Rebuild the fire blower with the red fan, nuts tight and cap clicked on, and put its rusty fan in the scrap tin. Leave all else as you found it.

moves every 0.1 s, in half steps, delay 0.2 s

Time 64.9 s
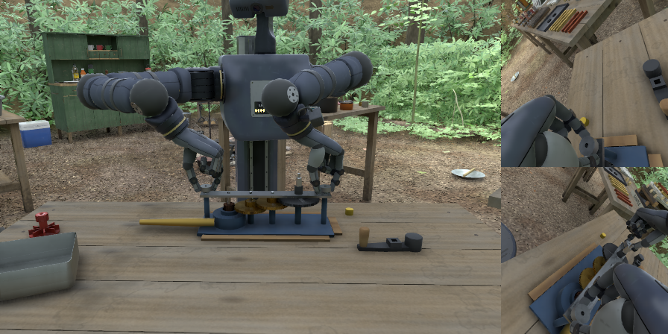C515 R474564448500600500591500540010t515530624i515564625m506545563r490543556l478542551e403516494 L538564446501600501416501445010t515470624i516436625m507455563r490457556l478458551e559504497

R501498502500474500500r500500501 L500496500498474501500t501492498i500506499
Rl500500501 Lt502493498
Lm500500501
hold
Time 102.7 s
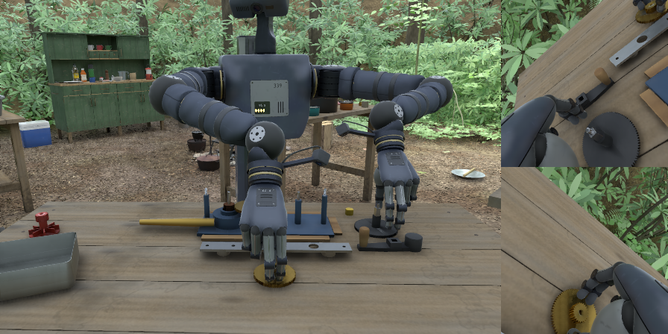C515 R508583396500600501497501400039t515520624i523574625m507574625r490541565l479540558e451517475 L572579443500600500503500600088t515505624i524402625m506402625r490460566l479461560e629521525

R500498500r500499501
R500484500e496486500
R500464504l500500501e494476500
R495448521e475464503
R492442541e456458508
R488448564e444458510
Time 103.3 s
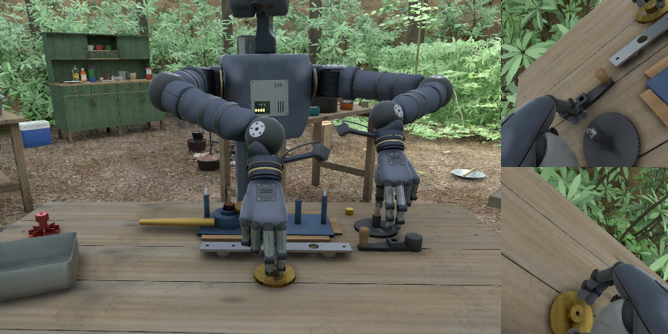C515 R508578397500600500497500400039t515520624i523574625m507574625r490540566l479539559e449513476 L572579443500600500503500600088t515505624i524402625m506402625r490460566l479461560e629521525

R484460583e435462516
R482472594e433466521
R480480600e438474521
R481480601e442480522
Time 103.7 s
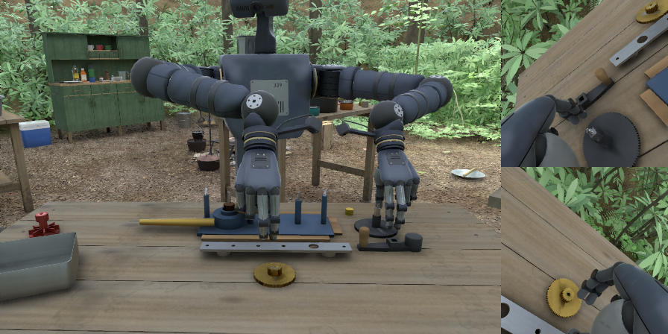C515 R505568412500600500497500400039t515520624i523574625m507574625r490540566l479539560e435504479 L572579443500600500503500600088t515505624i524402625m506402625r490460566l479461560e629521525

R482480601e449478524
R484482598e457480523
R483484592e463484520
R486488571
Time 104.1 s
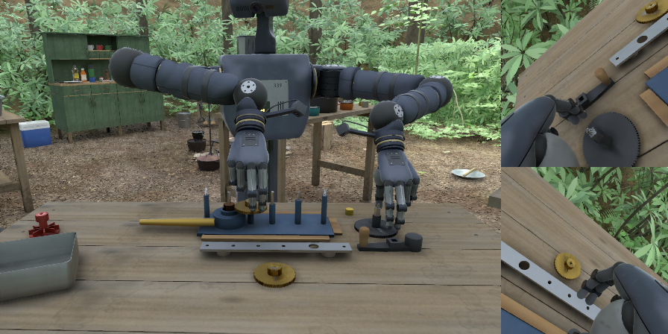C515 R501564433500600500497500400039t515520624i523574625m507574625r490540566l479539560e424500483 L572579443500600501503499600088t515505624i524402625m506402625r490460566l479461560e629522525

R491492548
R497496525
hold
hold
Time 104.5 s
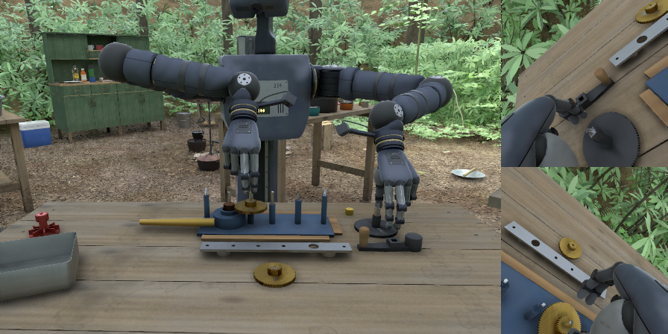C515 R498561446500600500497500400039t515520624i523574625m507574625r490540566l479539560e419499486 L572579443500600500503500600088t515505624i524402625m506402625r490460566l479461560e629521525

hold
R501516502
R501530504
R501540504
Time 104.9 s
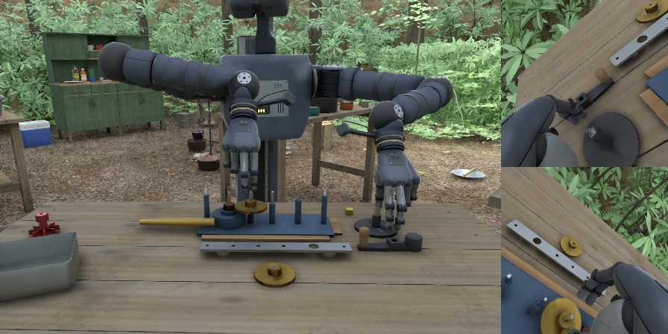C515 R498561447500600500497500400039t515520624i523574625m507574625r490540566l479539560e420499485 L572579443500600500503500600088t515505624i524402625m506402625r490460566l479461560e629521525

R501540502t500503500i500497500m500496500
R500534500t500511500i500489500m500489500
R500522500m500489500
R500510500t500510500i500489500m500488500
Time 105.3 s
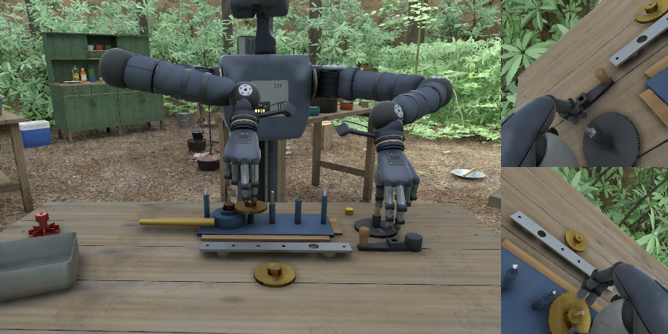C515 R498570447500600501497501400035t515522624i523572625m507571625r490540566l479539560e420503484 L572579443500600500503500600088t515505624i524402625m506402625r490460566l479461560e629521525

Rt500508500i500496500m500495500e500494500
Rt500501499i500500499m500499499
Rt501509497i499498499m499497498r500501498l500500498
Rt502515495i499493498m499493496r500500497
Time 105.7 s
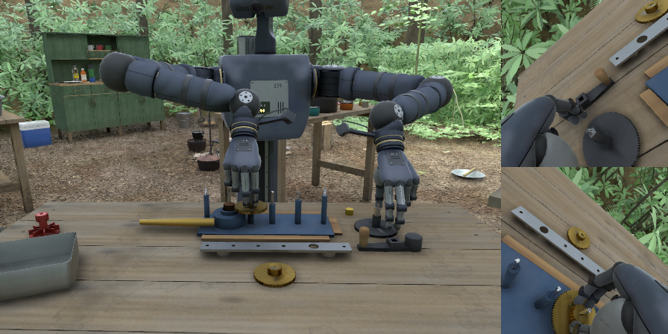C515 R498571447500600500497500400017t515530625i524563626m507562626r490540566l479539560e421503484 L572579443500600500503500600088t515505624i524402625m506402625r490460566l479461560e629521525

Rt502516495i499492498m499492496r500500497l501500497
R500496500t502517494i499491497m500490496r500500497
R500484500t501516495m500491497r500500497l501501498
R500468500i498491497r500500497l500500498
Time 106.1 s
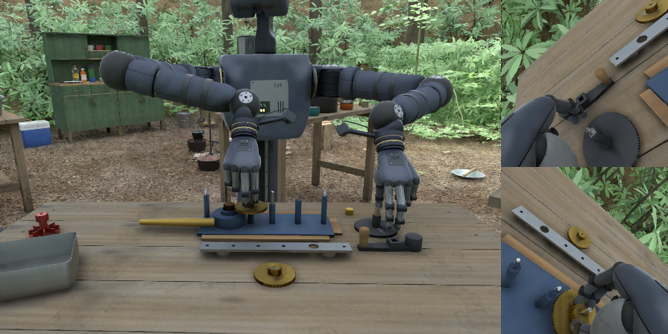C515 R498572447500600501497501400015t515532624i524563625m506561625r490540563l479539557e421503484 L572579443500600500503500600088t515505624i524402625m506402625r490460566l479461560e629521525

R500456500r500500497l500500498
R500450500
R500450500r500501497l500501498
R497454499
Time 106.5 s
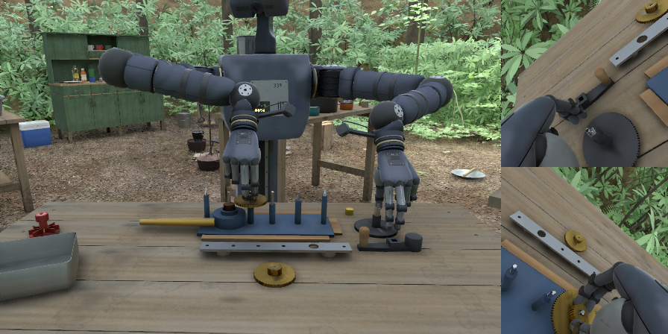C515 R498565447500600501497501400015t515532624i523562625m506561625r491540560l479540554e420500485 L572579443500600500503500600088t515505624i524402625m506402625r490460566l479461560e629521525

R480464486e486480514
R461476470r499501499l500501498
R441500456
R427524448
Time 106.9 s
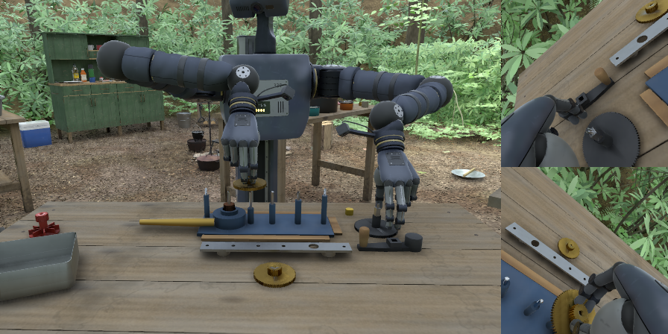C515 R495557445500600500497500400015t515532624i523562625m506561625r491541557l479541553e416497488 L572579443500600500503500600088t515505624i524402625m506402625r490460566l479461560e629521525

R422540446r500501499
R424544445e460524524
R424542445
R426540447
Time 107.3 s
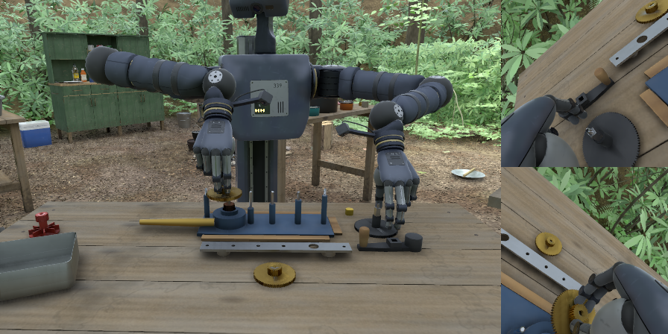C515 R480562434500600501497501400015t515532624i523562625m506561625r490542556l478542551e407502492 L572579443500600500503500600088t515505624i524402625m506402625r490460566l479461560e629521525

R427544448
R433546453
R451550465e491516505
R473550480
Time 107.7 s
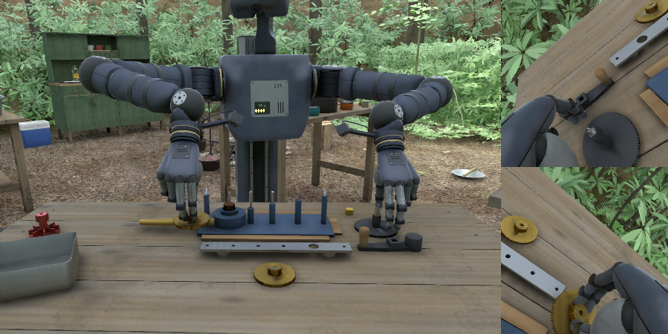C515 R465572422500600501497501400015t515532624i523562625m506561625r490542556l478542551e402508495 L572579443500600500503500600088t515505624i524402625m506402625r490460566l479461560e629521525

R491538493
R499526498t500512496i499493498m500494497r500501500
R500512500t500504499i500498499m500498499r500501500
R501504502t500499500i500501500m500501500r500499500
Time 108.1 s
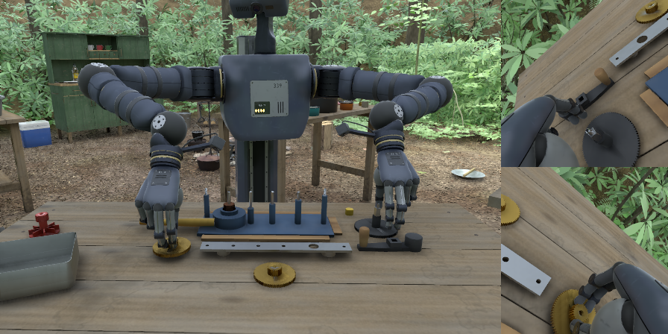C515 R459582418500600501497501400015t515531624i523562625m506561625r490542556l478542551e402511495 L572579443500600500503500600088t515505624i524402625m506402625r490460566l479461560e629521525

Rt500498500i500502500m500502500r500499500
Rt500497500i500503500m500503500
Rt500496500i500504500m500504500
Rt500490500i500511500m500512500r500500503l500499504
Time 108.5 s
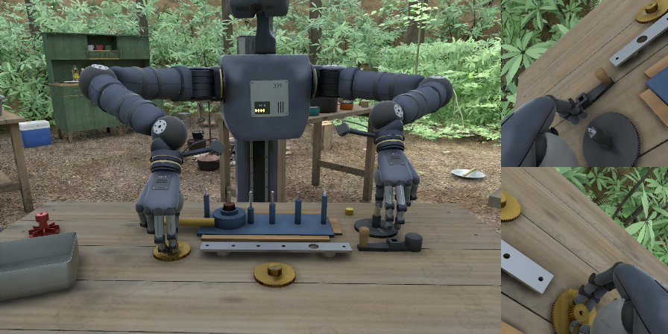C515 R460583418500600500497500400020t515529624i524564625m506563625r490542556l478542551e402511495 L572579443500600500503500600088t515505624i524402625m506402625r490460566l479461560e629521525

Rt500488500i500512500m500513500r500499504l500499503
Rt500490500i500510500m500511500r500499507l501498506
Rt500498500i500506500m500506500l500499503
Rt500502500r500499504l500500503
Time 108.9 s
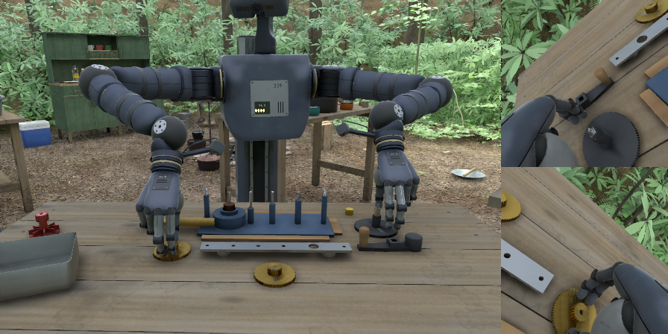C515 R460583418500600500497500400044t515517624i524576625m506576625r490541561l478540555e402511495 L572579443500600500503500600088t515505624i524402625m506402625r490460566l479461560e629521525

Rr500500502l500500502
Ri500500501m501500501r500500502
Ri500497501m500497501l501499502
Ri500496500m500496500
Rt500504500i500498500m500498500
R500500500t501512499i499495499m500495499r500500498l500501498 L496500501
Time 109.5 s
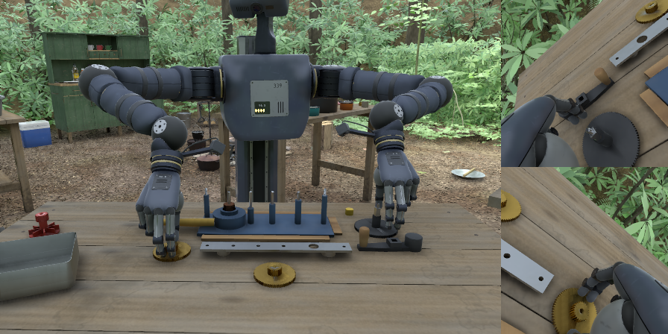C515 R460583418500600500497500400042t515519624i524577626m506576625r490540566l479539560e402511495 L572579443500600500503500600088t515505624i524402625m506402625r490460566l479461560e629521525

R500484500t501518497i499492499m500492498r500500497l500500497 L481496501500504500500
R500466500500496500500t501515497i499491499m500492498l501500497 L460492502500506500500
R506456504500488500500t499489502i501502501m500503501r500500502l500500502 L433484504500510500500
R507456508500480500500t499484503i501505501r500500502l500500502 L411480508500514500500
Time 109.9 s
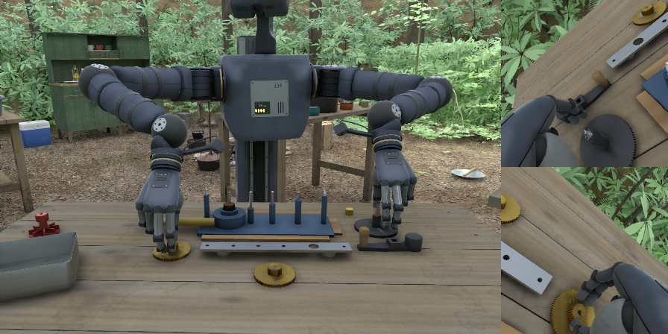C515 R460579418500600500498500400018t516536622i523569624m506568623r490540563l479539557e402510495 L568578443500600501505499600088t515505624i524402625m506402625r490460566l479461560e628521523

R510460509500474500500r500500502 L400478508500516500500
R510462509500472500500l500500501 L398480507500516500500
R513464512500470500500 L396480507500516500500
R513464512500470500500e490486512 L396478507500516500500
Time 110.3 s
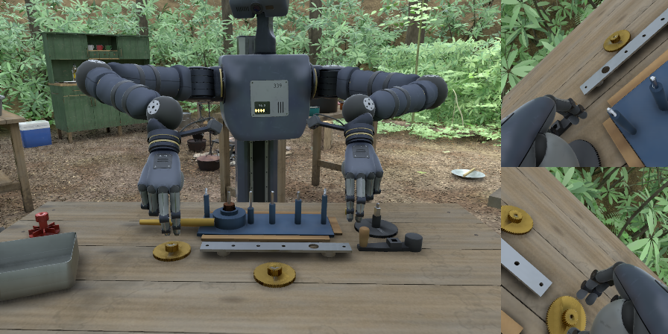C515 R462571420500600500515500401039t515520625i524574626m506574625r491540566l479539559e399508498 L548574444500600501516499599088t515505624i524402625m506402625r490460566l479461560e618520514

R512466510499470498500e493488509 L396478507500518500500
R512470510502472499500e493490509 L396478507500518500500
R509476507502478499500e496492506 L398478507498516501500
R506484504500484500500 L398478508498516501500
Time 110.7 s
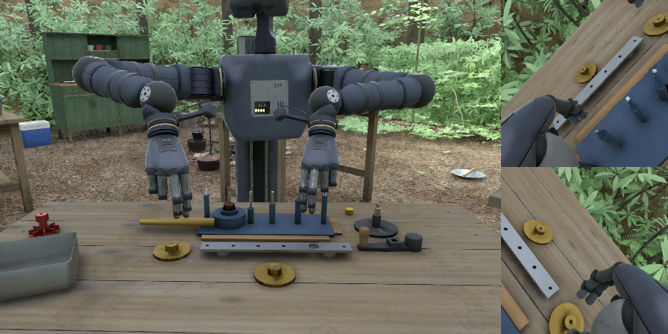C515 R464564422500600500536500407039t515520625i524574626m506574625r491540566l479539560e397505500 L525569445501600501529499596088t515505624i524402625m506402625r490460566l479461560e605518505

R503492503 L397478509500516500500
L396478507500516500500
L400480508500516500500
L408482507501514502500
